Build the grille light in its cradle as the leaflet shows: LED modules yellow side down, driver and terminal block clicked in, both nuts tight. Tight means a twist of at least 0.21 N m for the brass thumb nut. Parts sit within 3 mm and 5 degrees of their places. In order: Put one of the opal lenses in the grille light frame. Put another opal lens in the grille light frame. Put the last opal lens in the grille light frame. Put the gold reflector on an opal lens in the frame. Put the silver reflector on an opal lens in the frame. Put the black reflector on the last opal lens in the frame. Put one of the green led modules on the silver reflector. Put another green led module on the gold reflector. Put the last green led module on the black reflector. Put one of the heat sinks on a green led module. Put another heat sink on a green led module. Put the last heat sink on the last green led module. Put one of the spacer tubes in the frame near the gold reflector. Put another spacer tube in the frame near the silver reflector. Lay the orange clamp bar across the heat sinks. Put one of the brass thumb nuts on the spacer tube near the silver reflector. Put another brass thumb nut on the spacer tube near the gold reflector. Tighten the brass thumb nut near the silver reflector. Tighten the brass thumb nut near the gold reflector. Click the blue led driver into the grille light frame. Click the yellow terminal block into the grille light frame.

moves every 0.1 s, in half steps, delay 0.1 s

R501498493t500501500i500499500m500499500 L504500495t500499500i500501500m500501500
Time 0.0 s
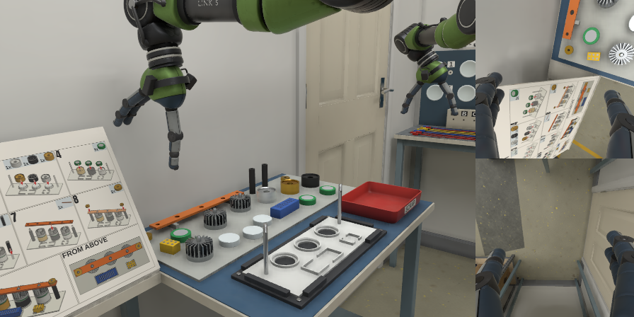C514 R651541566500600500418500558126t500425646i512574647m488574647e645473488 L455532432461588527572548449126t500575645i512426647m488426647e536471374

R494498495502496501500t500509500i500491500m500491500 L503500497502504501500t500491500i500509500m500509500
R483498493502490504500t500512500i500488500m500488500 L505498497503512503500t500488500i500512500m500512500
R457496486501478508500t500511500i500489500m500489500 L508494497505526507500t500489500i500511500m500511500
R429494478501462514500t500510499i500490499m500490499 L515490495508540509500t500489500i500511500m500511500
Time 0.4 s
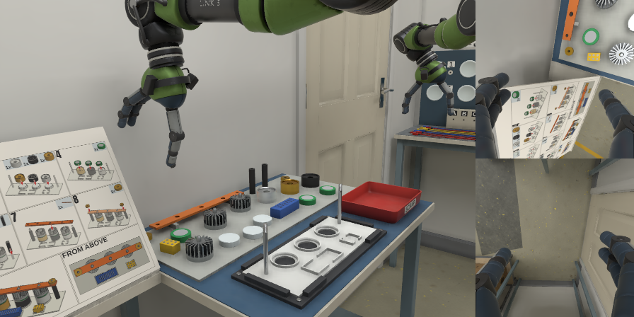C514 R649541566498600500416499555112t500435646i512563647m488563647e645474487 L455531433461587530569549447112t500565646i512436647m488436647e536472373

R404488467501446517500t500511500i500489500m500489500 L525484490508556515500t500489500i500511500m500511500
R388484455503436518500t500511500i500489500m500489500 L534480485508568518500t500489500i500511500m500511500
R383478442503428518500t500512500i500488500m500488500 L544476477506576521500t500489500i500511500m500511500
R385474434503424518500t500511500i500489500m500489500 L552474471503578521500t500489500i500511500m500511500
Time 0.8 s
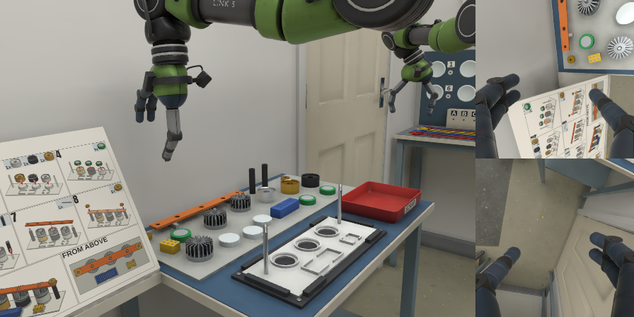C514 R631539560489599499404489525087t500447646i512551647m488551647e640479479 L460528432467582547542557429087t500553646i512449647m488449647e542478368

R395472426502424515500t500511500i500489500m500489500 L559476464497580521500t500489500i500511500m500511500
R403470420502422513500t500505500i500496500m500496500 L564476458494580522500t500496500i500503500m500503500
R412466412504422511500t500516498i500487499m500487499 L567476447490578523500t500484498i500512499m500512499
R422462407503422508500t500504500i500497500m500497500 L570476439487576524500t500496499i500503499m500503499
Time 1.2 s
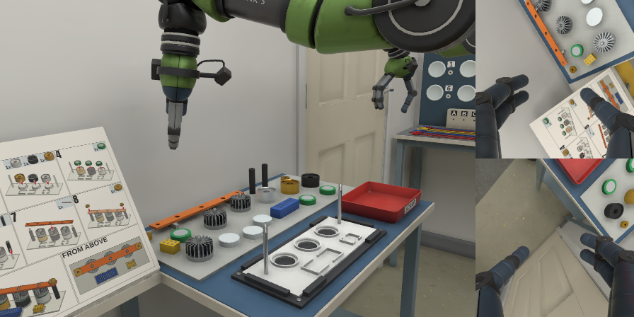C514 R612534547482598493404481478065t500458646i512541647m488541647e637485466 L470523427482580558496558419067t500542646i512458647m488458647e552485361

R433460404505422507500t500516497i500487498m500487498 L573476429483576522500t500483497i500514498m500514498
R441458400506422505500t500495500i500503500m500503500 L573474420479576521500t500505500i500498500m500498500
R451456398507422504500 L572474414476574521500
R459452398508422499500t500491501 L570472408473572522500t500509501i500494501m500494501
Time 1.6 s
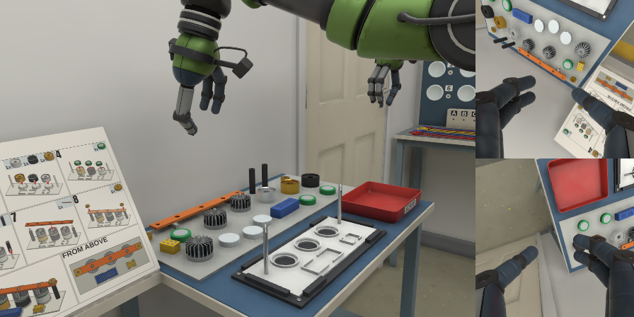C514 R600526530483598487427479435049t500467644i512533646m488533646e638490452 L483519414497584554452546425050t500533644i512466646m488466646e563490353

R471450400510422498500 L569472401467570522500
R478448401512422495500 L568468395465568522500
R487444403515424495500 L566464388460566521500
R494440404518424495500 L563460382459564520500
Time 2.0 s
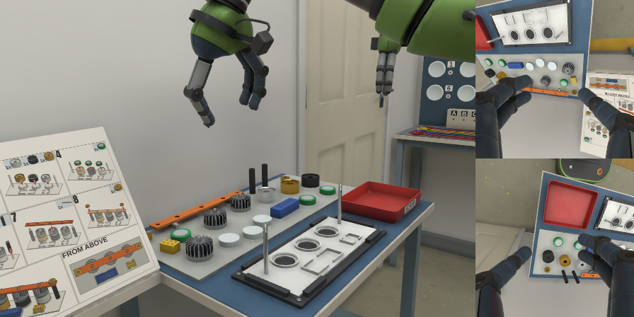C514 R595517513492599488465486407060t500461645i512538646m488538646e642493439 L496513397504594535419524447060t500539645i512462647m488462647e575493345

R501442413518430495500 L558458386457560518500
R506446423517436493500 L551458393460554515500
R507456440514450493500 L540464412467542514500
R507468458511464496500 L527474436476528509500
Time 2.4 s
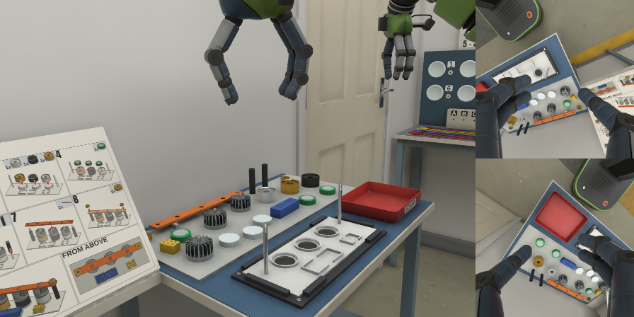C514 R596507499499600498506498400060t500461645i512538646m488538646e650494429 L506506377502600510403504476060t500539645i512462647m488462647e587494339

R504482474507480498500 L515486462485516505500
R501492487 L506494481
R500498494
hold
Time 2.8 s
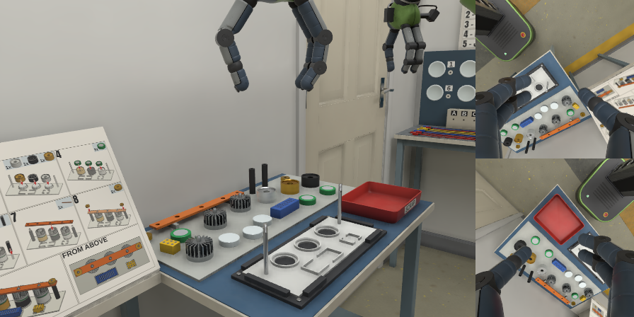C514 R596504495500600502519502402060t500461645i512538646m488538646e654494425 L509503371499600501401499485060t500539645i512462647m488462647e591494336

hold
hold
hold
hold
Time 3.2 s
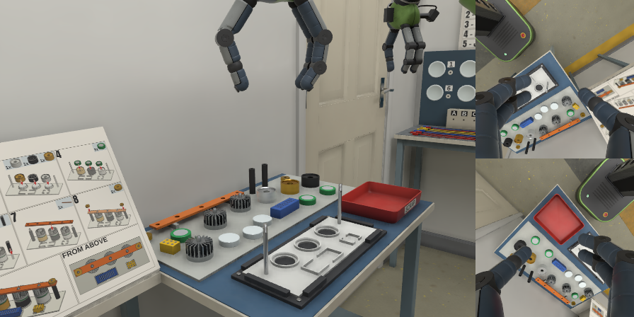C514 R596504495500600502518502402060t500461645i512538646m488538646e654494425 L509503371499600500401499485060t500539645i512462647m488462647e592494336

R501502493 L501504493
R501502490 L499504492
hold
hold
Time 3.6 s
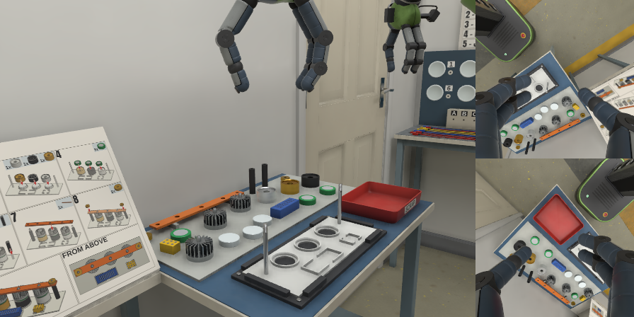C514 R597504495500600502518501402060t500461645i512538646m488538646e655494425 L509503370499600500401499485060t500539645i512462647m488462647e592494336

hold
L501502496
hold
B506501496
B518503489
B531505481
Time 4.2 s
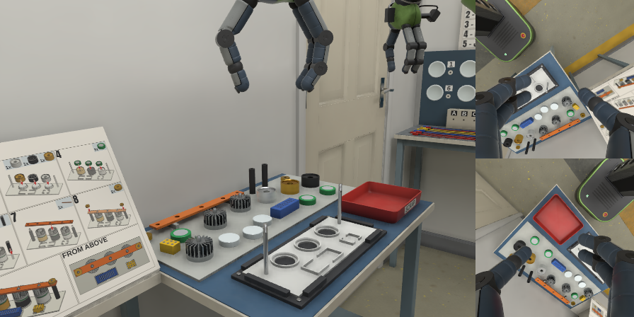C514 R597504495500600502518502402060t500461645i512538646m488538646e654494425 L509503371499600501401499485060t500539645i512462647m488462647e591494336

B540507475
B542507474
B537506477
B526505484
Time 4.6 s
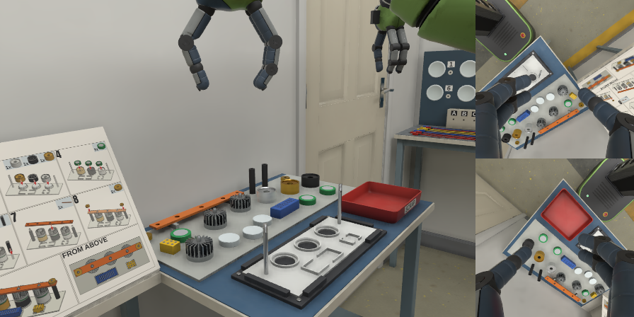C514 R590504505501600501511501401060t500461645i512538646m488538646e643494432 L493503387499600501400499492060t500539645i512462647m488462647e574494347

B512503491
hold
hold
hold
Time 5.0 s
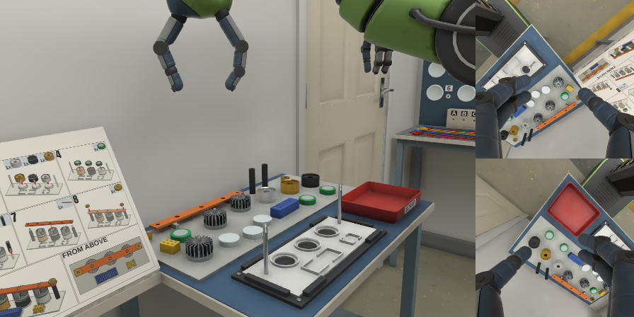C514 R587504510501600501508501400060t500461645i512538646m488538646e640494432 L487503395499600500400499495060t500539645i512462647m488462647e569494351

hold
hold
hold
hold
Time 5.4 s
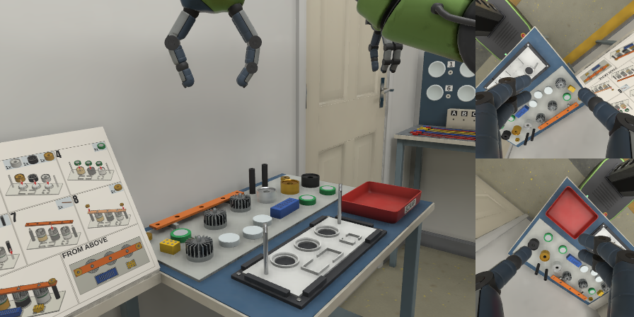C514 R590504509500600501508501400060t500461645i512538646m488538646e640494433 L489503394499600501400499495060t500539645i512462647m488462647e568494351

hold
hold
hold
hold
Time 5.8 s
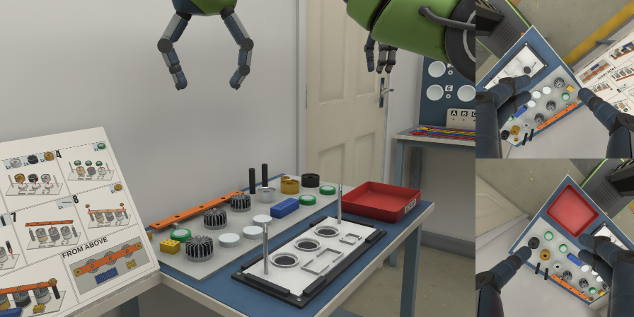C514 R588504509501600502508502400060t500461645i512538646m488538646e640494433 L488503394499600501400499495060t500539645i512462647m488462647e568494351

hold
hold
R498510496e484512518 L498512496e480512515
R500520493e484524518 L500524493e481524513
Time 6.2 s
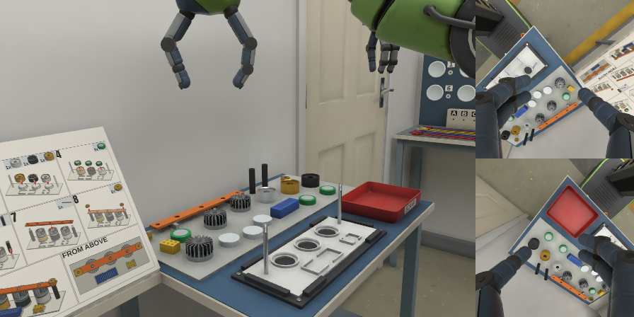C514 R589504509500600501508501400060t500461645i512538646m488538646e640494433 L488503395499600501400499495060t500539645i512462647m488462647e568494351

R502536494e484540518 L503538492e481540513
R502548494e484548518 L502550494e481548513
R502562497e487552515 L501562496e483552510
R500566497e489552512 L500566497e486552510
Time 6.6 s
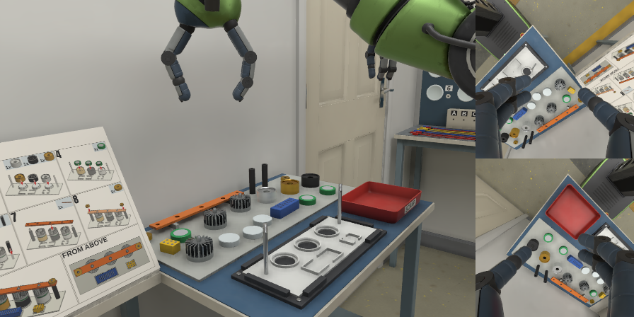C514 R588509509501600502508502400060t500461645i512538646m488538646e640499433 L488508394499600501400499495060t500539645i512462647m488462647e569499351

R500560497e488552514 L500560497e483552510
R501550496e484552518 L501552496e481552513
R501548496e484552518 L501550496e478552514
R501550496e484552518 L501552496e481552513
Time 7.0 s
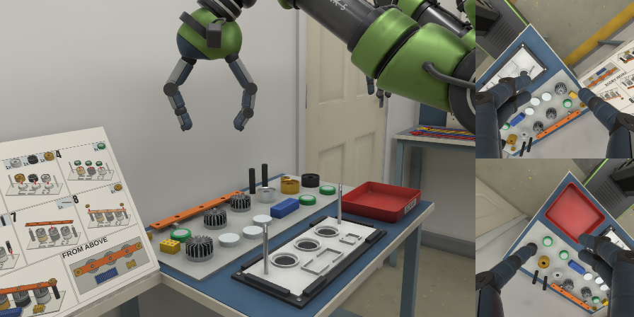C514 R588520509501600501508501400060t500461645i512538646m488538646e640508432 L488519394499600501400499495060t500539645i512462647m488462647e569508350

R501552496e486552517 L501554496e481552513
R501554496e486552517 L501554496e482552512
R501550496e484552518 L501550496e481552513
R500550497e484552518 L500550497e478552514
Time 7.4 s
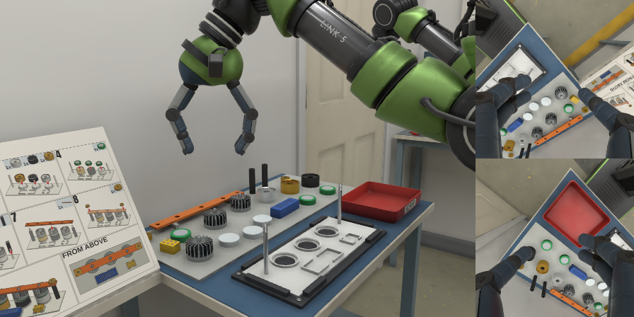C514 R588529509501600502508501400060t500461645i512538646m488538646e640517432 L488528394499600501400499495060t500539645i512462647m488462647e569517350

R500550497e484552518 L500552497e481552513
R501550496e484552518 L501552496e481552513
R501550496e486552517 L501552496e482552512
R502550497e486552517 L501550496e482552512
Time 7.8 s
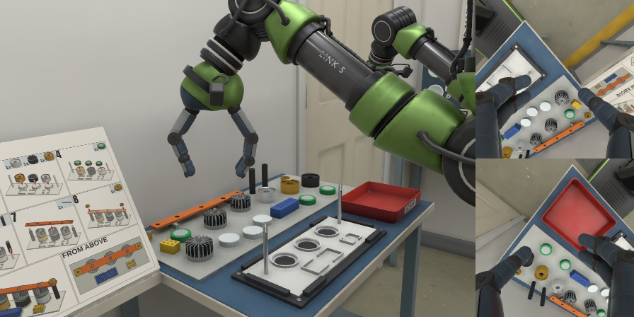C514 R588538509501600502508501400060t500461645i512538646m488538646e640526432 L488537394499600501400499495060t500539645i512462647m488462647e569526350

R501550498e486552517 L501550496e481552513
R500544497e483552520 L501546496e478552514
R500534497e479548522 L500536497e476548517
R501520496e482532522 L500522497e477532515
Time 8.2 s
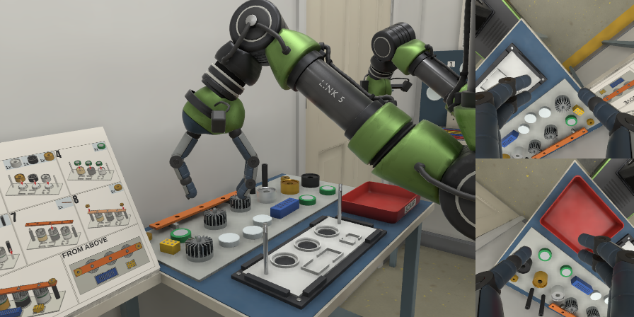C514 R588546509500600502508501400060t500461645i512538646m488538646e640535432 L488545394499600501400499495060t500539645i512462647m488462647e569535351

hold
hold
hold
L503508507
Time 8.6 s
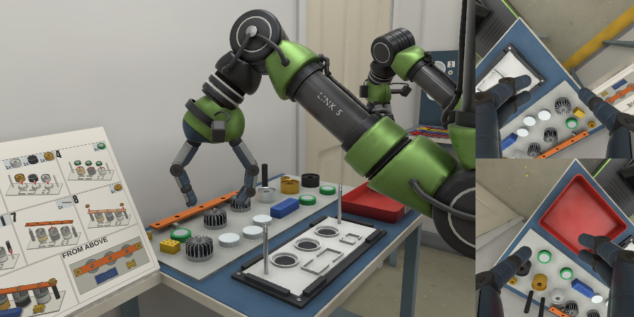C514 R588548509500600502508501400060t500461645i512538646m488538646e639539433 L488548394499600501400499495060t500539645i512462647m488462647e568539351

L507516522500502500500
L512528548500506500500
L521540571500510500500
L525550589500512500500
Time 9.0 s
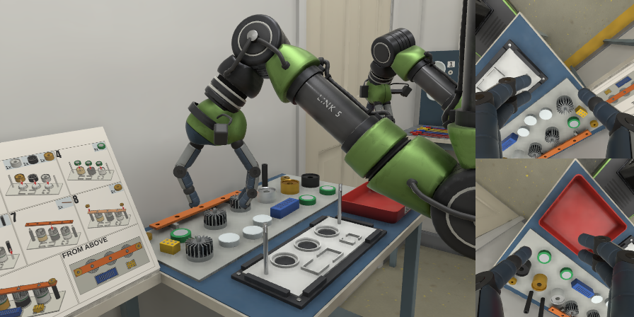C514 R589548509501600502508501400060t500461645i512538646m488538646e639539433 L489550398499600500400499497060t500539645i512462647m488462647e567539351

L528554596501512498500
L528556598501512498500
L529556601501512498500
L529556601501512498500
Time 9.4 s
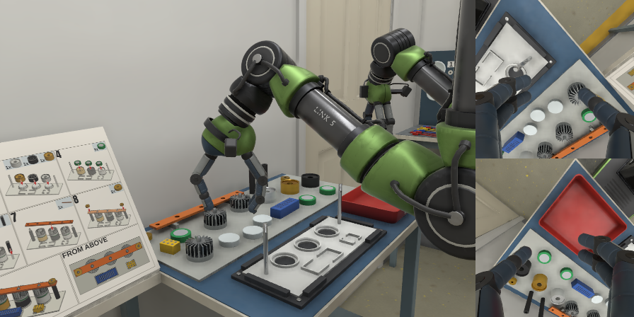C514 R589548509501600502508501400060t500461645i512538646m488538646e639539433 L494558415499600500400499504060t500539645i512462647m488462647e564539353

L529556601501512498500
L527556600503512500500
L528558598503512500500
L527560593503512500500
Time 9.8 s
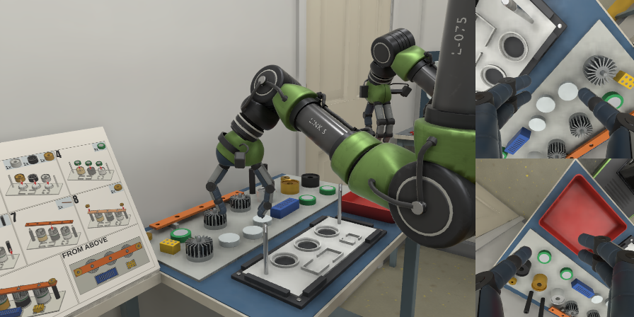C514 R588548509501600502508502400060t500461645i512538646m488538646e640539433 L498568434500600499401500511060t500539645i512462647m488462647e560539359

L524560583500512500500
L518550562500510500500
L511538537
L504522515503504500500
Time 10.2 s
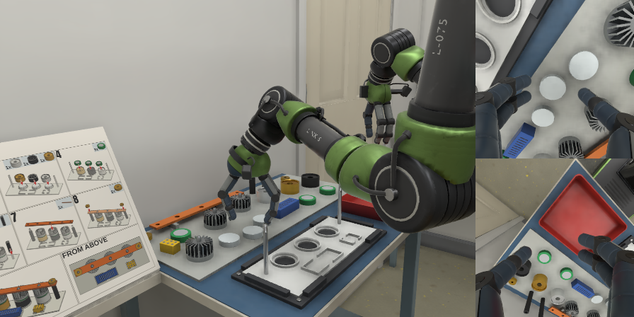C514 R589549509501600502508501400060t500461645i512538646m488538646e640539433 L502578450500600499402500518060t500539645i512462647m488462647e557538367

L502510504
hold
hold
hold
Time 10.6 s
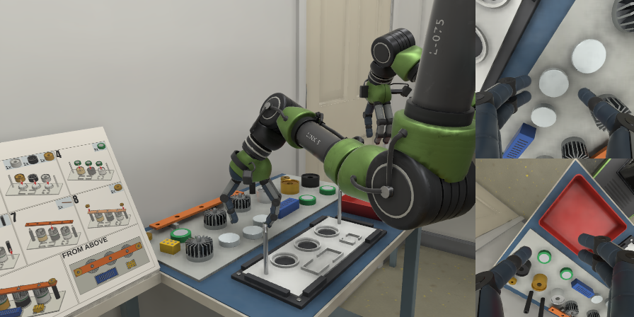C514 R589548509501600502508502400060t500461645i512538646m488538646e640539433 L503581452500600500402500520060t500539645i512462647m488462647e557538368

hold
R500500497
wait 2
L501512498t500497500i500503500m500503500
L501522498t500486498i500511499m500511499
L501528498t500495500i500504500m500504500
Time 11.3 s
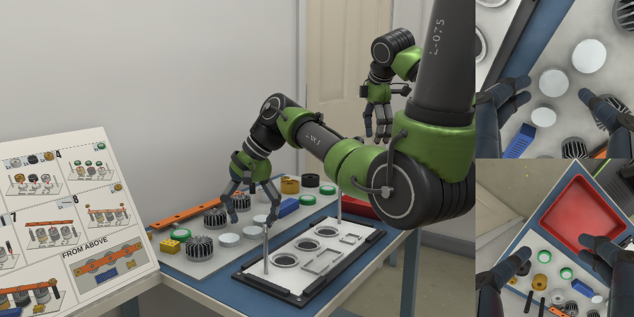C514 R588548509501600502508501400060t500461645i512538646m488538646e639539433 L503581452500600500402500520060t500539645i512462647m488462647e557538368

L500528497t500483497i500513498m500513498
L500522497t500505501i500497500m500497500
L501516496500498500500
Lt500511502i500492501m500493501
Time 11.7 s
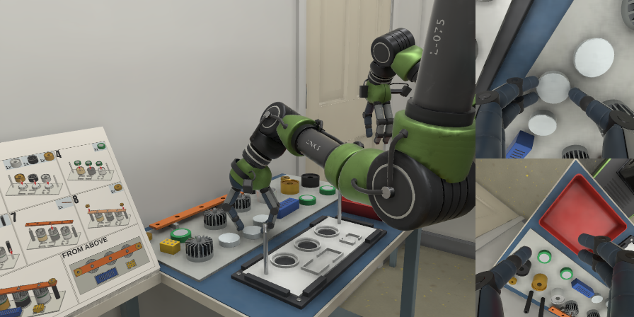C514 R588548509501600502508501400060t500461645i512538646m488538646e639539433 L503586452500600500402500520037t500526644i512472646m488472646e557538368

Lt500505501i500496501
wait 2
Lt500496500i500504500m500504500
Lt500488500i500512500m500512500
Lt500498500i500501500m500501500
